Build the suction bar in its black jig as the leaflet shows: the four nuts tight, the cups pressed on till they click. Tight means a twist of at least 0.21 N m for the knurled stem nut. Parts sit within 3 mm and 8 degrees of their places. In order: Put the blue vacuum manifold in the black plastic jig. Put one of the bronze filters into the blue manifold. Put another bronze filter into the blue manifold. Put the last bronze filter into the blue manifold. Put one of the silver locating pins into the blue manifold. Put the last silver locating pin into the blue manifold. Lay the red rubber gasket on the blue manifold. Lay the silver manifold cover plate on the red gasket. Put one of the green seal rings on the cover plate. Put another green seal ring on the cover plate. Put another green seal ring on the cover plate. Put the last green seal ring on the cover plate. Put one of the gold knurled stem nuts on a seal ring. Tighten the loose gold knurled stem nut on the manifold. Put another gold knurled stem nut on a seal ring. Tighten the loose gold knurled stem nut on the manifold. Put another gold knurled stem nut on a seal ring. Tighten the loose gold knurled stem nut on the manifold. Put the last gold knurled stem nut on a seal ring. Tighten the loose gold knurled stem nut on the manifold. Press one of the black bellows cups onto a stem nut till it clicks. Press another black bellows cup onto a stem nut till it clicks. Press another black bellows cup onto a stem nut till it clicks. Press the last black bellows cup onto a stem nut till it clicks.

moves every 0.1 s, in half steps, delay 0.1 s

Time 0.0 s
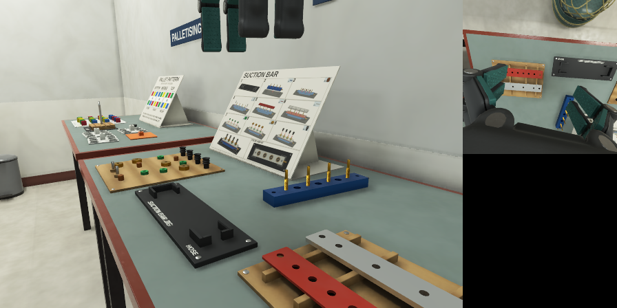C514 R503494329500600500468500595112e412366294

hold
B499500505
B498500519
R498500503 B496500536
R499500506 B494500550
B493500559
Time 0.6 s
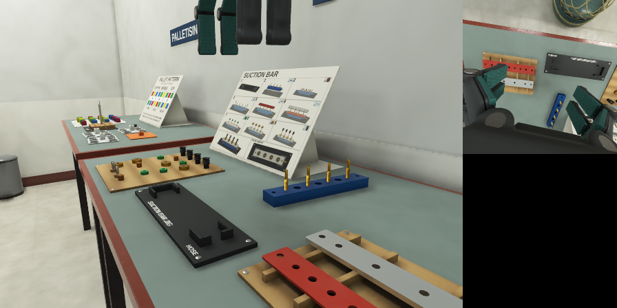C514 R501494343500600500460500592112e413366298

R499498502 B493500562
B493500558
B494500549
B496500536
B498500518
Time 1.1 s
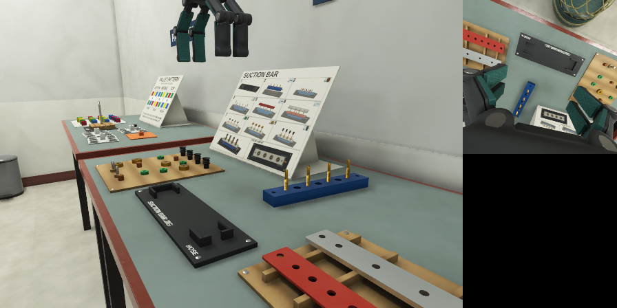C514 R490494381500600500441500581112e414366321

R502500497
hold
hold
hold
R517508507500502500460
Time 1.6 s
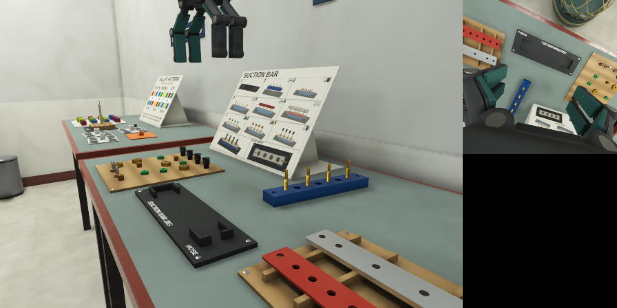C514 R490494382500600500440500580112e414366321

R536518514500504500460
R560532524500506500460
R580542533500506500475
R590546537500508500500
R592548536501508498500
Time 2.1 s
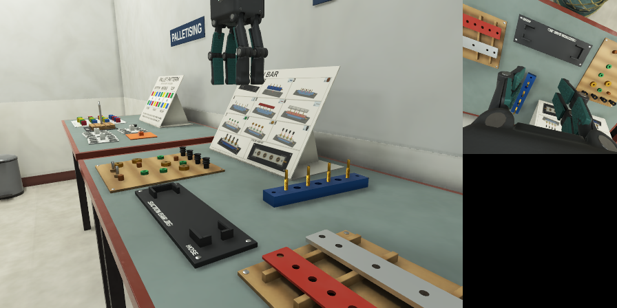C514 R508503389499600500445500584064e429377330

R591546538501508498500
R590546540501508498500
R589552539501508498500
R586558535501508498500
R578566532502508497500
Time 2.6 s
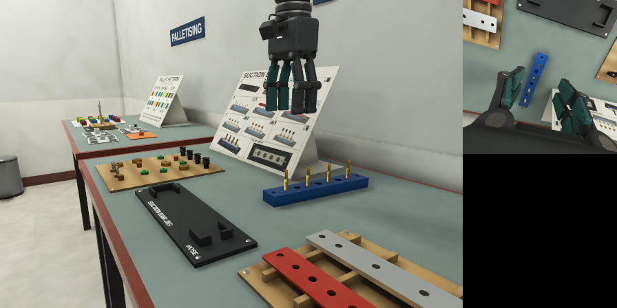C514 R530515398499600499451500587064e444393340

R565574527502508497500
R547576519501508498500
R529572510501508498500
R513556505
R505536503
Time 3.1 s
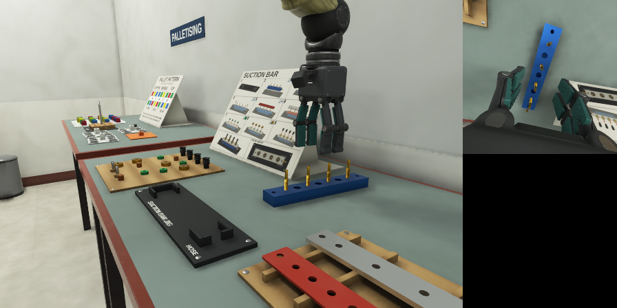C514 R544536404499600500458500591064e458415349

R501518503
R498510499
R498504499
hold
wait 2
R501516498
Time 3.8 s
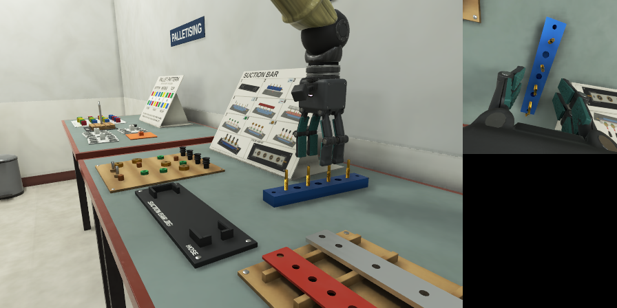C514 R545539404500600500458500591064e459417350

R502536497
R501556498
R500562500
R500552500
R500534500
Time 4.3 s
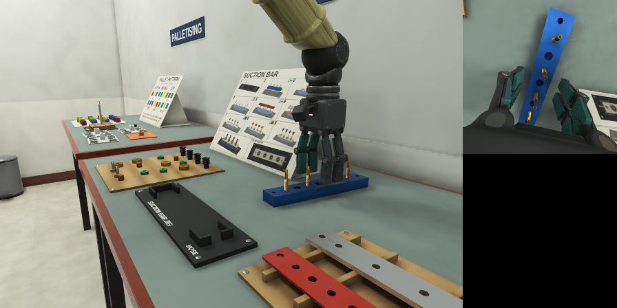C514 R545550403500600500458500591064e462423351

R497518501
R499508502
hold
hold
R498498499500500500460
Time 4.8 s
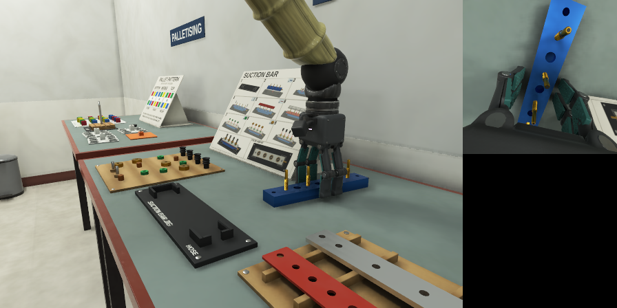C514 R545556404500600500458500591064e463426352

R498498499500500500460
R500500500500500500460
R500500500500500500460
R500500500500500500490
R500500500498500499490
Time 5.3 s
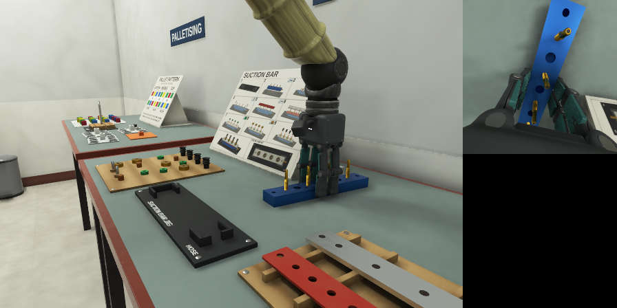C514 R545555403500600500458500591041e463426352

R500500500498500499490
R500500500500500500500
hold
hold
hold
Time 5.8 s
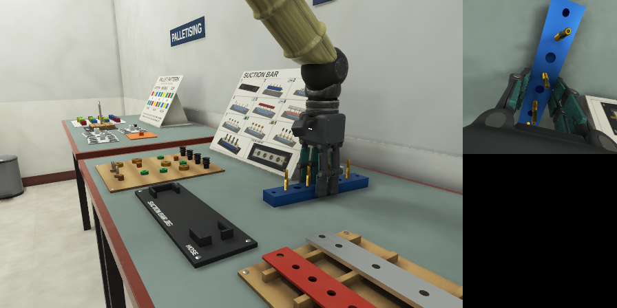C514 R545555403500600500458500591041e463426352

R500484500
R496464500500502500500
R484448495500512500500
R468440491500524500500
R457450486498532499500
R450466482498534499500
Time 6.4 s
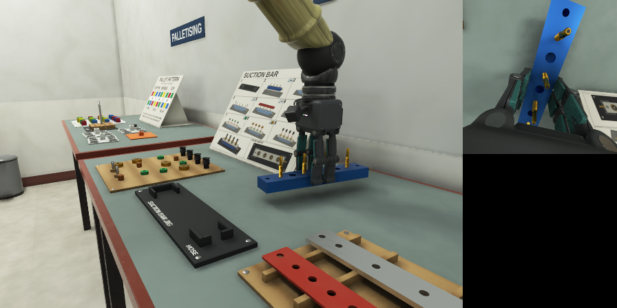C514 R541547402500600500467499594041e459418351

R445480479500534500500
R443484478500534500500
R443486478499534502500
R442488480499536502500
R442492480500536500500
